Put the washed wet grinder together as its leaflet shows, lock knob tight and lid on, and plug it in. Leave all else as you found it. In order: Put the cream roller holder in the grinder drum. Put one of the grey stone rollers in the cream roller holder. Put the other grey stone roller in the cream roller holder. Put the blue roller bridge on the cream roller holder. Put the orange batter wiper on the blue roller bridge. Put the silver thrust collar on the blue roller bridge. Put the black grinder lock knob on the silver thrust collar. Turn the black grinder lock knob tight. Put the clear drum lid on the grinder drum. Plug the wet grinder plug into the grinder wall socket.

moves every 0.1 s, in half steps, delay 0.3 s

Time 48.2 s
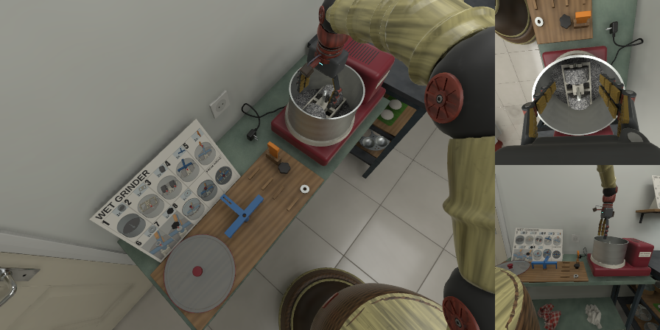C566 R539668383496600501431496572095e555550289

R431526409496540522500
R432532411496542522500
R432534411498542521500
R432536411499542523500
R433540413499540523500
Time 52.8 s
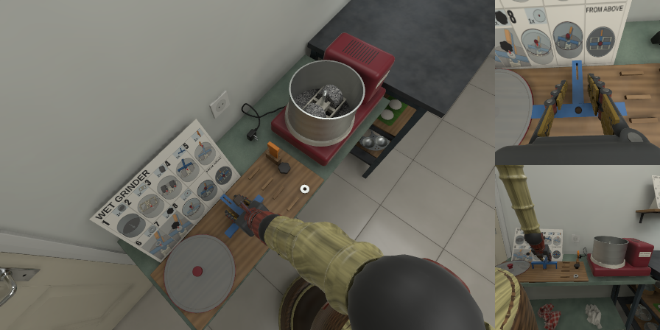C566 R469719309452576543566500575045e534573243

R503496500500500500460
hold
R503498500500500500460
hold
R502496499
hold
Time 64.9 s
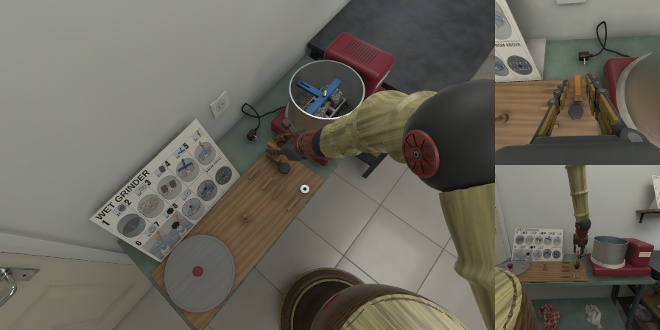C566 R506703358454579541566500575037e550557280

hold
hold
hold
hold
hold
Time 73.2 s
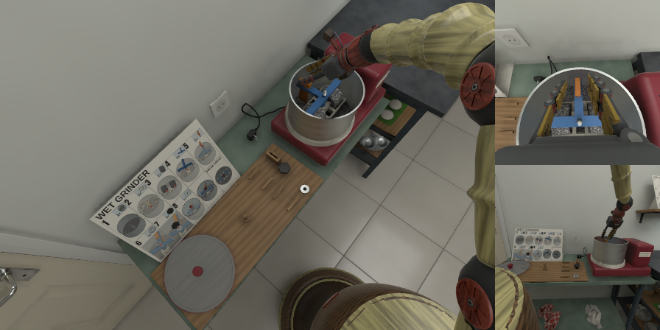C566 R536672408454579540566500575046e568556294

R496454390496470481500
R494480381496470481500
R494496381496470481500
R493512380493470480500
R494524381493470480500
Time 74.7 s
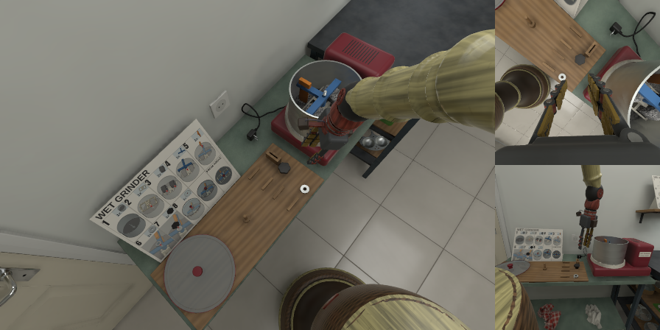C566 R533683339480598507497492600046e558532268

R500602476497474482500
R500594483498476484500
R500568490499482488500
R501542494500488493500
R500516497
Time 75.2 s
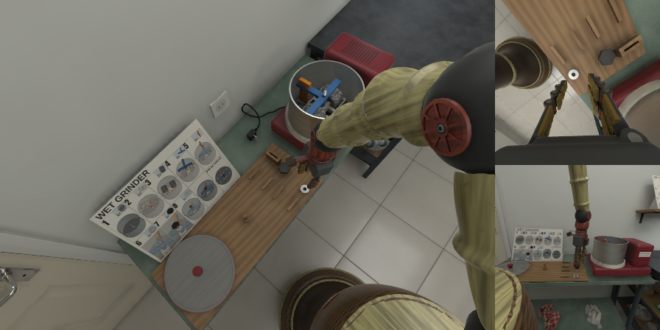C566 R533710330495600500472498596046e549546280

R500502497502498499500
hold
hold
hold
hold
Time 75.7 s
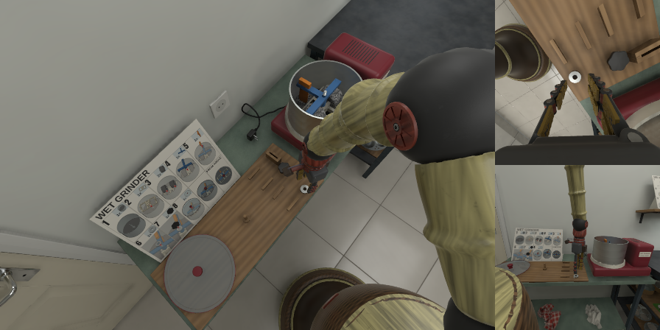C566 R533718329500600500465500594046e545554286

hold
R502498499
hold
hold
R499496498
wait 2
R499504491
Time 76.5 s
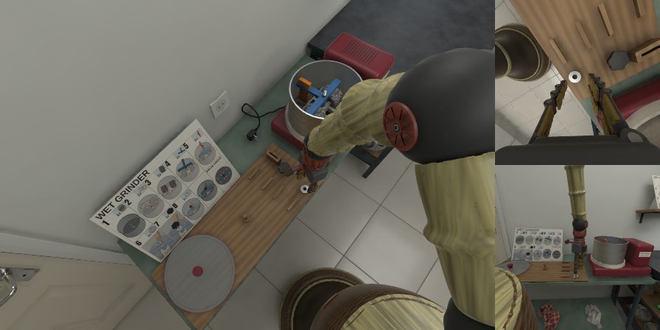C566 R533718330500600500465500594046e545554286

R497514485
R497530485500498500500
R499540491
R499538496
R500526497
R500510497
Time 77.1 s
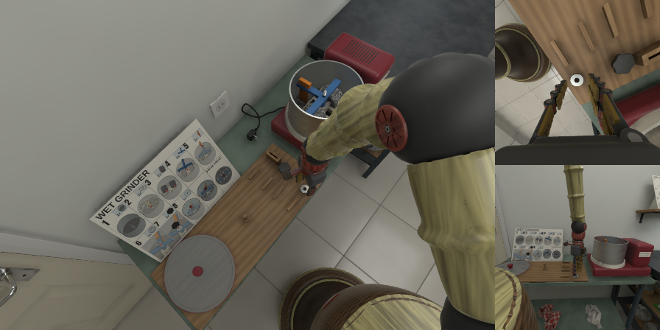C566 R532723328500600499464500593046e544556287

hold
Re491504511
hold
hold
hold
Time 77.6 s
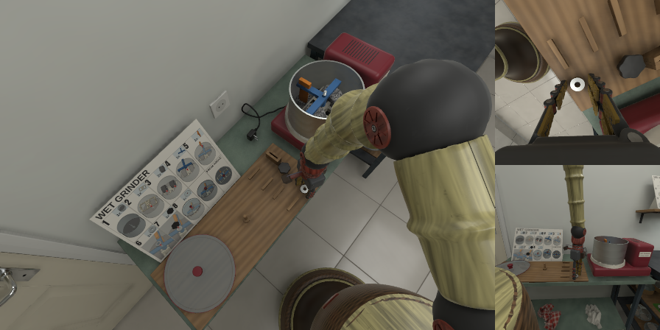C566 R532728327500600500464500593046e543561290

R500496497502500499474
hold
R500498497500500500500
hold
hold
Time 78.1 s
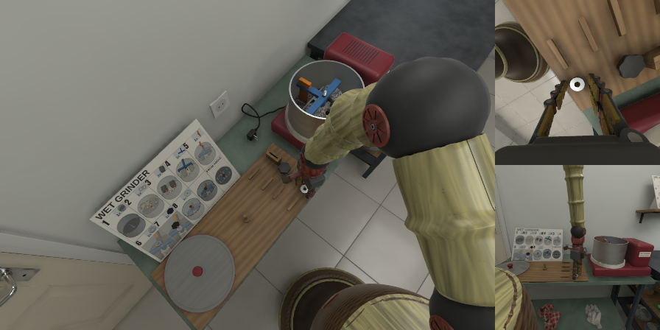C566 R532728327500600500464500593046e543560291

R499496498
hold
hold
hold
hold
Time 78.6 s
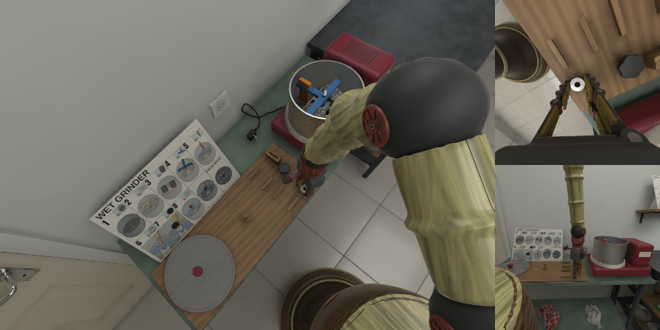C566 R532728327500600500464500593029e543561291

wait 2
R500482497
R500466497
R500436500500494500500
R500414500500486500500
R502392506500480500500
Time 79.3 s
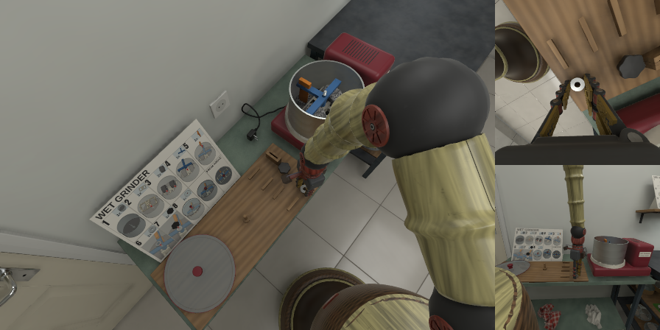C566 R532727327500600500464500593029e543560290

R503384508500478500500
R503382515499478498500
R505384521499478498500
R508386531497478500500
R509388540498478501500
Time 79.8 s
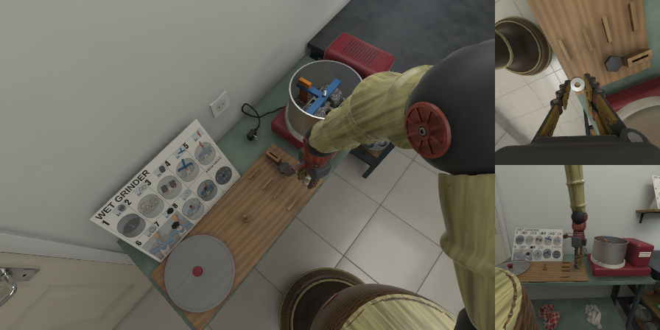C566 R533706329500600501453499588029e546545279

R513394552500478500500
R515400563499478498500
R519414575499478498500
R521426588500478500500
R525444598500478500500
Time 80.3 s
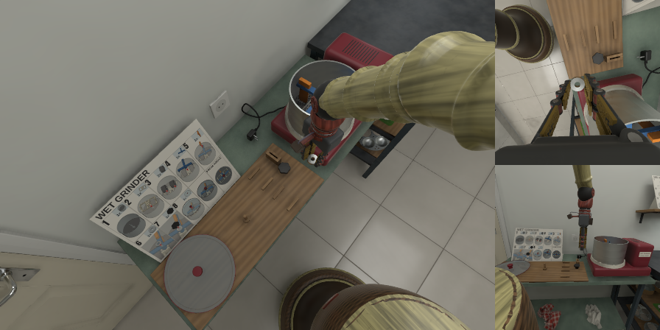C566 R535678337499600500437499578029e552532267

R525458605502478499500
R527478608502478499500
R526494609502478499500
R527510608503478500500
R526520606503478500500
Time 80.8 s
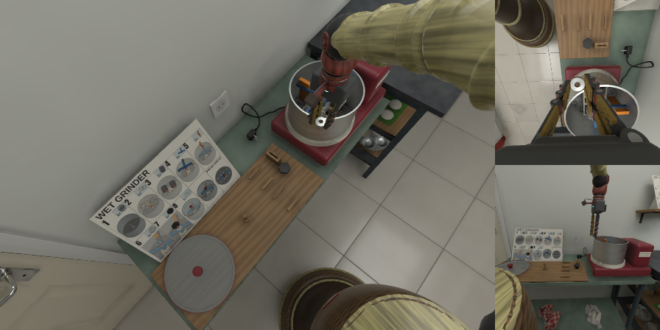C566 R540663357500600499425500566029e556535273

R524532596503478500500
R521538581503480500500
R514536554504486499500
R508526529504492499500
R501512509
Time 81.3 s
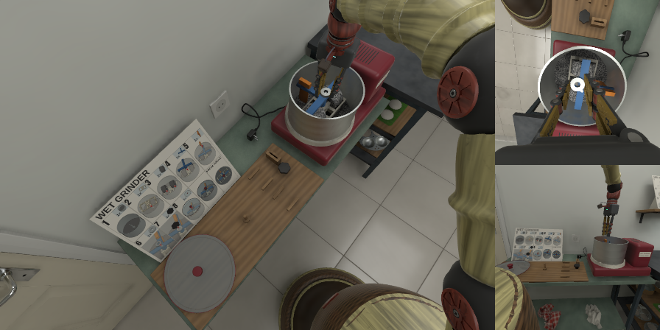C566 R548665388500600498412501548029e558553292

hold
R499496496
hold
hold
hold
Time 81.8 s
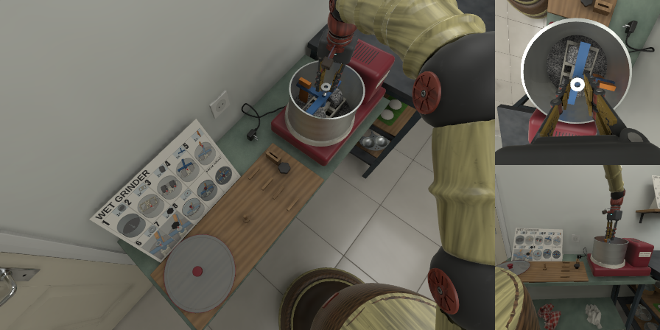C566 R550672396500600500409500542029e558561298

R502502496
R504508495
R504516495
R500520497
R499524498
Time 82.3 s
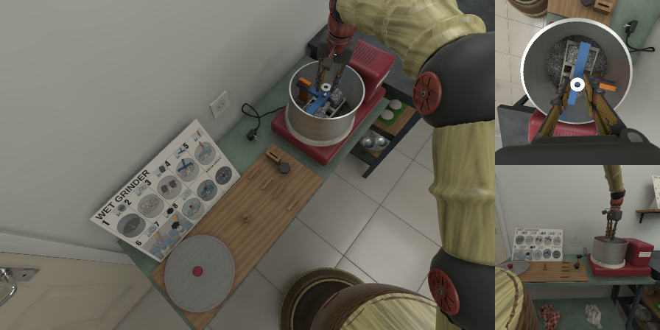C566 R550673396500600500409500542029e559561298

R499524498
R499520496
R501516494
hold
R500500497
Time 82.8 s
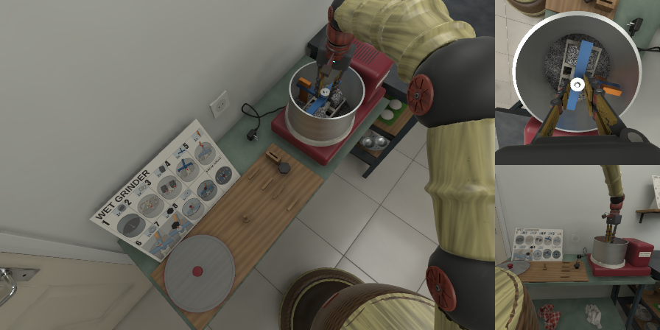C566 R550679396500600500409500542029e559564300

hold
hold
R500496497500500500527
hold
hold
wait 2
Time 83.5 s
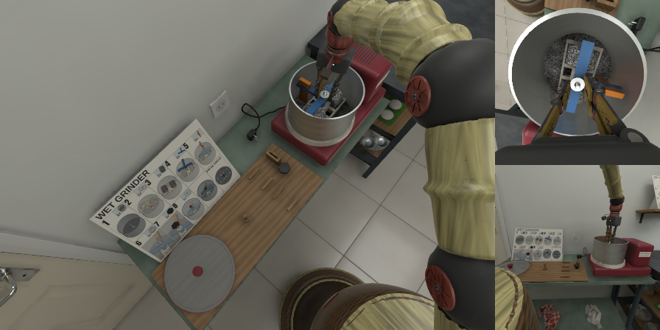C566 R550681396500600500409500542029e559565300

hold
R498496497
hold
R499490496
R500478497
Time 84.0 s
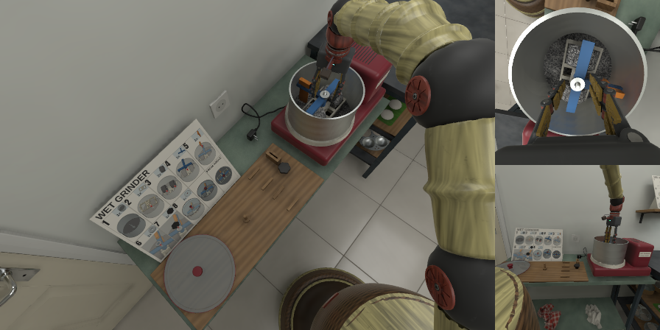C566 R550681396500600500409500542056e559565300

R500462497
R500446497
R492434486
R481426469
R462432446
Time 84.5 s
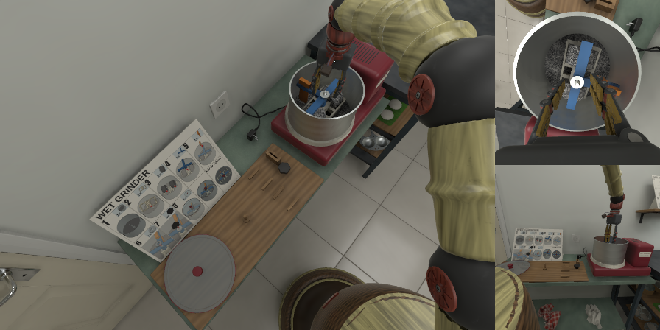C566 R550677396500600500409500542056e559564300

R448446427
R440466415
R438484412
R436506410497488500500
R439522413497466500500
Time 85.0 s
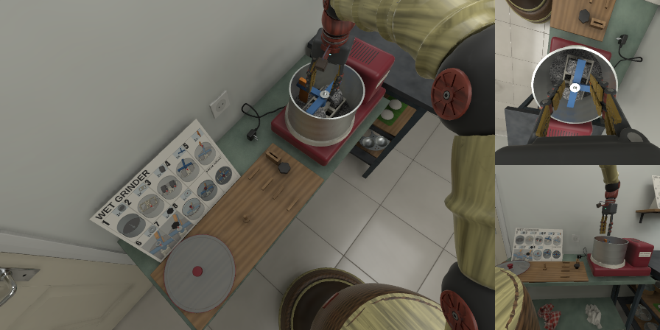C566 R542662385500600501409500542056e556551290

R444540417498446501500
R447554425498434501500
R453568430500430500500
R460580443500428500500
R468588451500428500500
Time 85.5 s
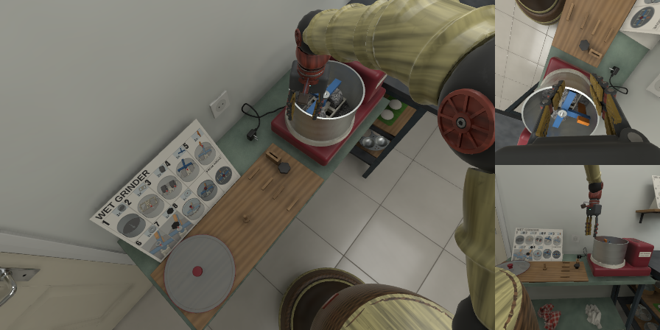C566 R527667364500600500401500517056e549541278

R474596460498428501500
R481598469500428500500
R485602476500428500500
R490598483501432502500
R495590489501438502500
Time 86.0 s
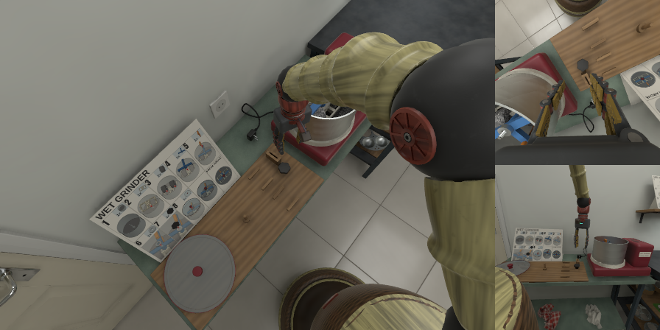C566 R517689352501600500410500456056e542545279

R498572494501450502500
R499550496501464502500
R499524496501480502500
R500506497
R500498497
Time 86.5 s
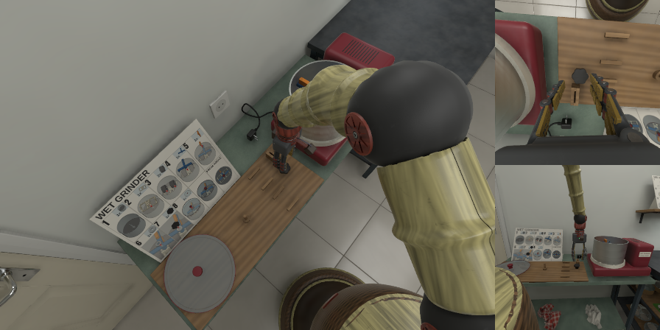C566 R515711349500600500443500418056e537558288

hold
hold
hold
R498506494
R497518492
R496538491500498500500
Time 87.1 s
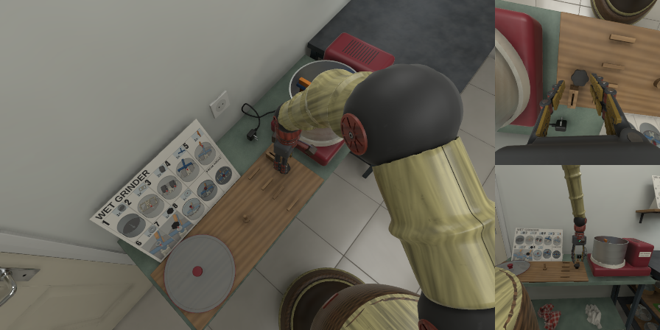C566 R515715349500600500450500413056e537561289

R495546493
R498542494
R499528496502500499500
R500510497
hold
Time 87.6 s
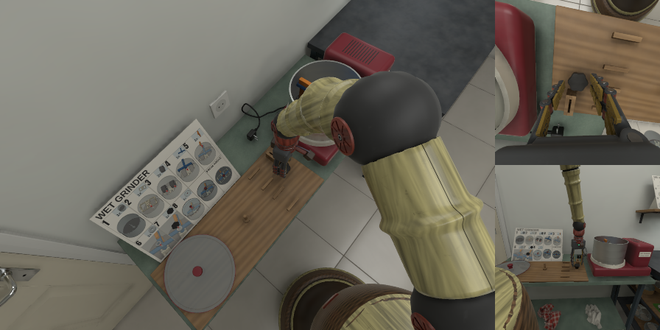C566 R514723348500600500451500413056e535566292

R500496497
hold
hold
R499496498500500500479
R500496497
hold
